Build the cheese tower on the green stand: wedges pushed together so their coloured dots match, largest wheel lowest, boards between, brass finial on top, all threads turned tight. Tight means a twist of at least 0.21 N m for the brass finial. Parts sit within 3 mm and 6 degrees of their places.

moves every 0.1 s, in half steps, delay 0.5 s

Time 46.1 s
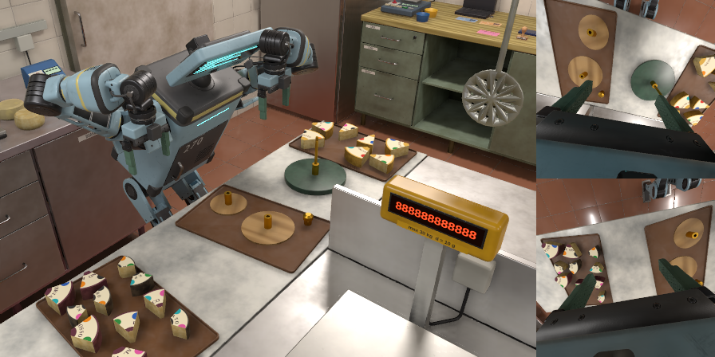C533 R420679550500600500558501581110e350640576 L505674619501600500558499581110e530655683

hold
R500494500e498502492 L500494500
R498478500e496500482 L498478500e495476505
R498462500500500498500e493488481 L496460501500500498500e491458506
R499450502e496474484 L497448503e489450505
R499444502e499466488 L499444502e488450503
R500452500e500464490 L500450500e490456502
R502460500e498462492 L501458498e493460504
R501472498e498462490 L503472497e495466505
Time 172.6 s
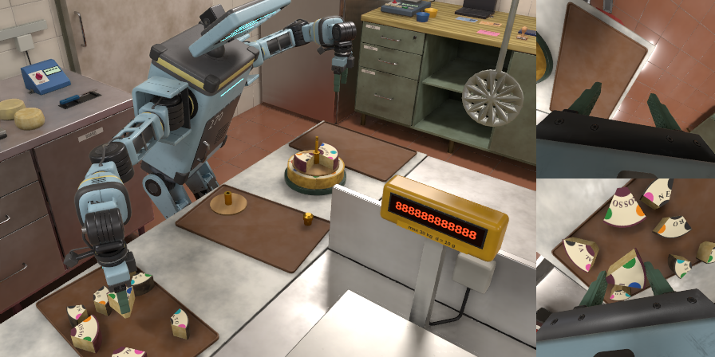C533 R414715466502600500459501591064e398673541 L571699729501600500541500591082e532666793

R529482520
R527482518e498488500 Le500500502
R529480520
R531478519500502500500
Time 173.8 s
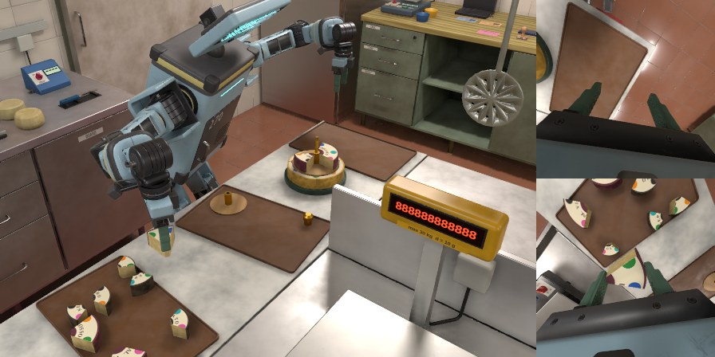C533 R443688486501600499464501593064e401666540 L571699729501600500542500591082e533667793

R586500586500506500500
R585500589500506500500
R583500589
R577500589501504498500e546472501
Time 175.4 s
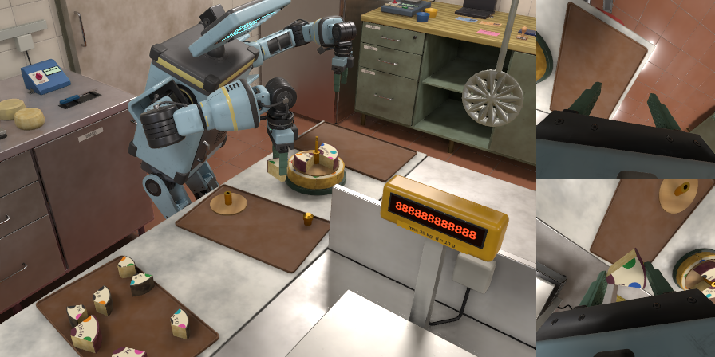C533 R509687560500600500478500598064e434648543 L571700729500600500541500591082e532666793

R541498612500504500500e575490548
R539502612502504500500e571484555
R537500612502506500500e566480562
R532500618502506500500e566480571
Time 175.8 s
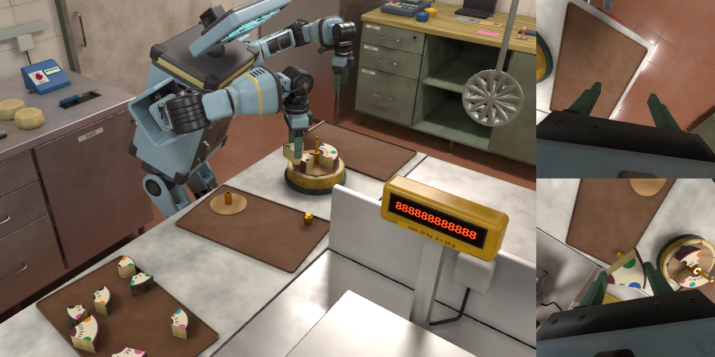C533 R520688583500600500483500599064e449642550 L571700729500600500541500591082e532666793

R531500620500506500500e561484574
R529504621500506498500e560488580
R525512622500506498500e556496581
R522526618502504500500e553502584
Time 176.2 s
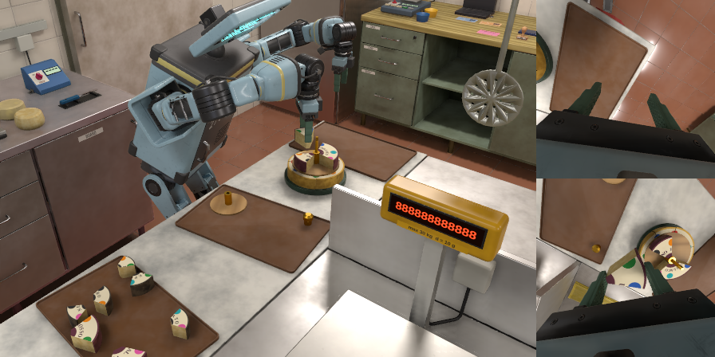C533 R530687610500600500488500599064e469637564 L571699729501600500541500591082e532666793

R518546611502504500500
R513558589
R509560562500502500500
R504564532
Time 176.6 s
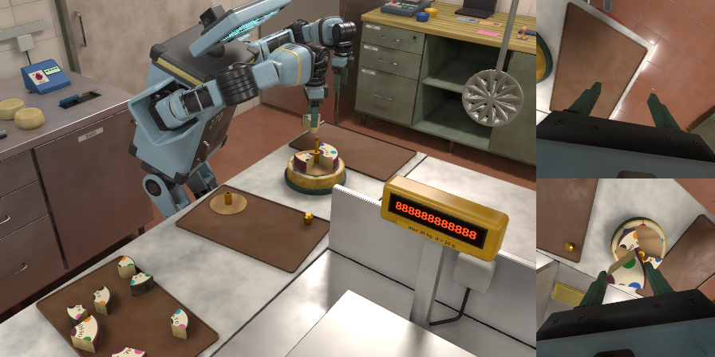C533 R536689636500600500493500600064e482635582 L571699729501600500541500591082e532666793

R501564512e514526505
R500556502e508520498
R500546500e506516499
R500532500
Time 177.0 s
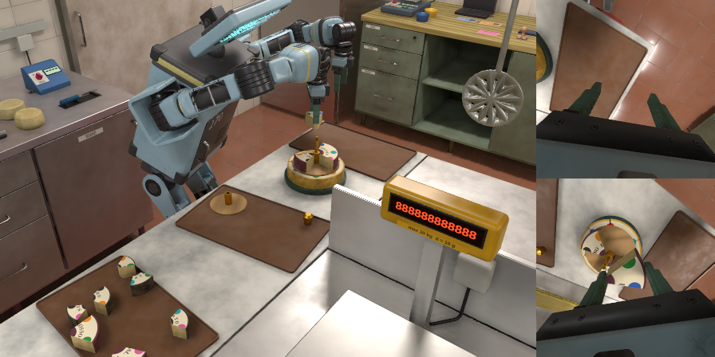C533 R539700656499600500495500600064e492639596 L571700729500600500541500591082e532667793

R500516500
R500504500
hold
hold
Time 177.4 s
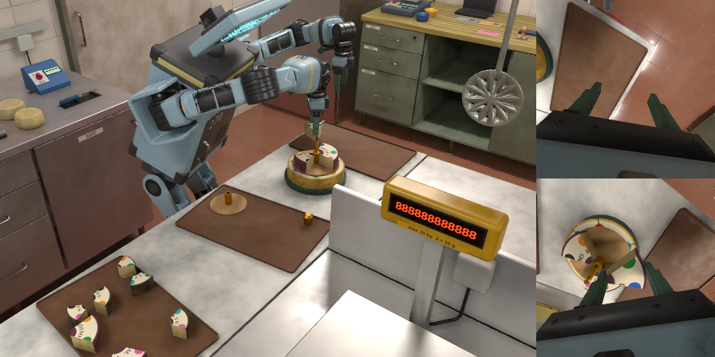C533 R540712657499600500495500600064e494644597 L571700729500600500542500591082e532667793

hold
hold
hold
hold
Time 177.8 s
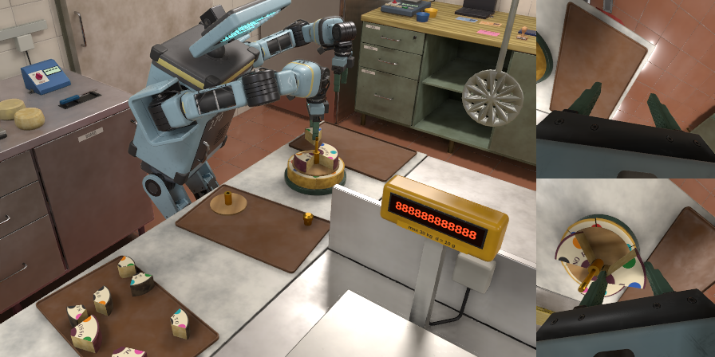C533 R540715658499600500495500600064e495646597 L571700729500600500541500591082e532667793

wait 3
R500498498
hold
hold
R500502500
R500512502
R499522502500502500500
R498536500
R500544500
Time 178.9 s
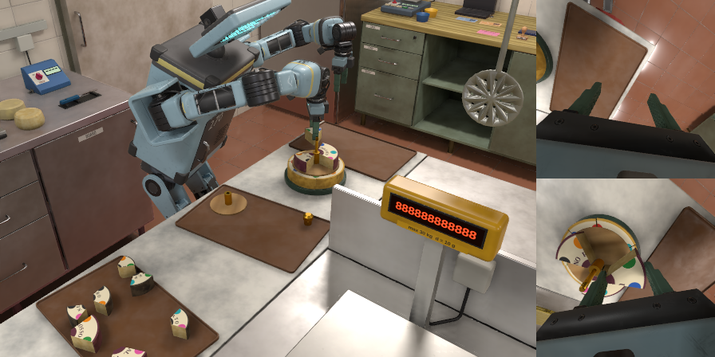C533 R540715657499600500495500600064e495645597 L571700729500600500541500591082e532667793

R500540500
R500530500
R500518500
R500508500500500500510
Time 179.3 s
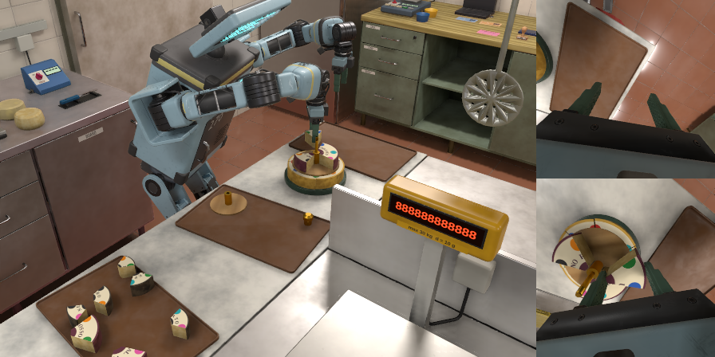C533 R539718658499600500496500600064e495647597 L571700729500600500541500591082e532667793

R500502500500500500509
hold
hold
R500498500
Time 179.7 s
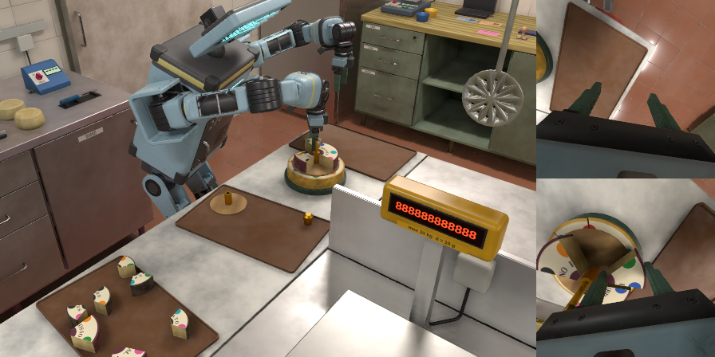C533 R540726657499600500496500600064e497652597 L571700729500600500541500591082e532667793

R500490498489500498500e501482522
R500482498477500497500e501470541
R500482500473498498500e504474552
R500488498473500500500e503482549
R501490487484500500500
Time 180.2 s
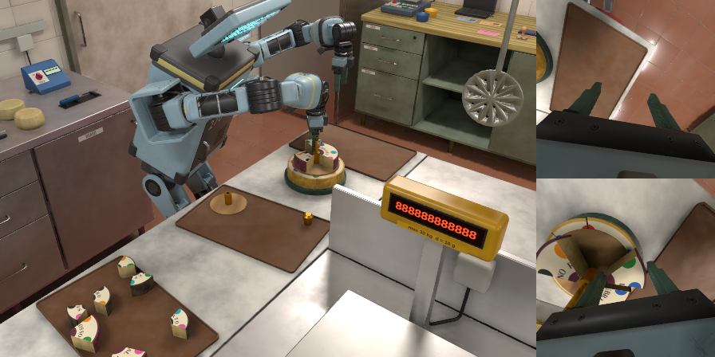C533 R540727658499600500496500600073e497652597 L571700729500600500541500591082e532667793

R501498479494500499489
R501500477
R500502484
R501502487
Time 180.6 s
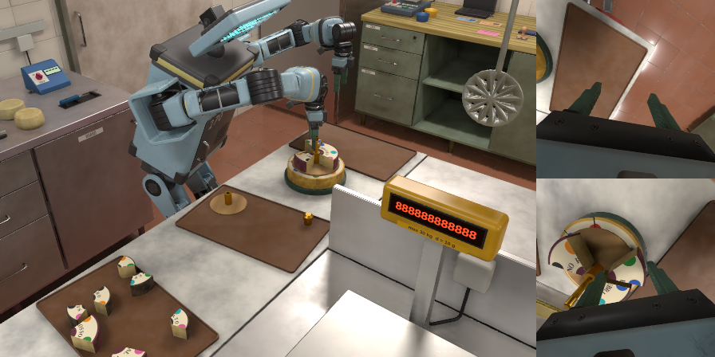C533 R539724657500599484495516599073e498648604 L571700729500600500541500591082e532667793

R502502491
R500500498
R499498504
R499498506
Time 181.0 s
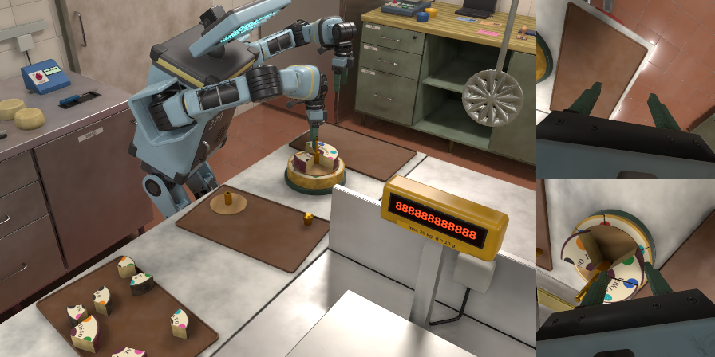C533 R540723653501598479496521598062e497646605 L571699729501600500542500591082e532667793

R501498504
hold
hold
R500492500
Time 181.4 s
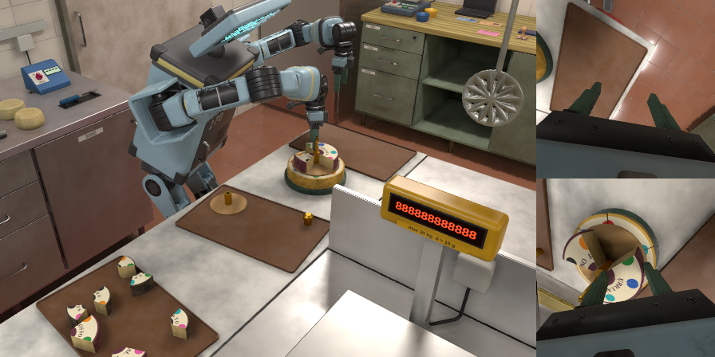C533 R540723652501598479496521598062e497646605 L571700729500600500541500591082e532667793

R500478500
R500452500
R500430500502500501500e482464492
R499420494508500500500e479462482
R498426484510504500517e476468469
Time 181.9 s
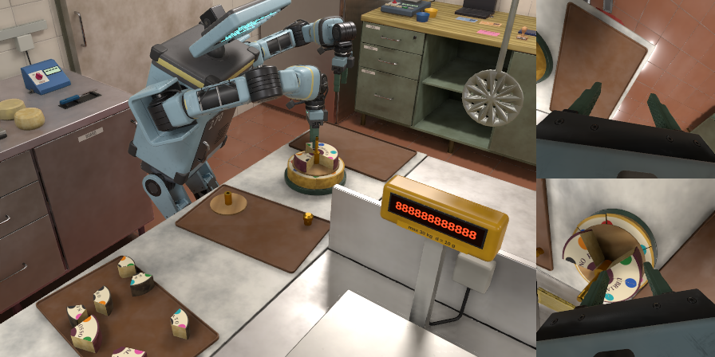C533 R540723653501598479496521598062e497646605 L571700729500600500541500591082e532667793

R497448451513508501500e474482444
R497468420515512501500e468494419
R492486397516516500500e458502401
R487498384515518501500e450512395
